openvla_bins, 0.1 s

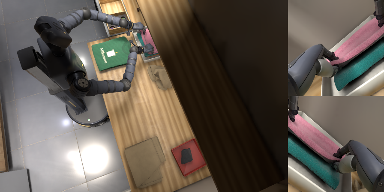R 53 -413 1533, 28 10 95, 82 -54 -19, 3, tips 16 38 125, 22 56 127, 6 57 126, -12 47 119, -28 49 109. L -12 -585 1583, 34 23 91, -93 26 27, 2, tips 17 -39 124, 23 -55 127, 6 -57 127, -12 -50 120, -28 -49 110. Base. Camera 2136, 7 -31 -95

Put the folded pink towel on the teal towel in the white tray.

128 128 128 129 126 129 0 127 115 132 129 139 131 128 134 130 128 132 128 129 131 128 128 128 127 128 128 128 0 127 140 132 128 119 130 128 123 130 128 125 129 128 126 128 128 128 128
